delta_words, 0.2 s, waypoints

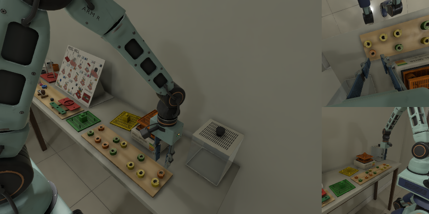R 46 512 437, 0 100 0, -78 0 63, 39. Base. Camera 1401, 4 54 84, 100 -8 0

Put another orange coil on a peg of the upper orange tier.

R right 2 down 27 near 13 tipaway 0 B500500500
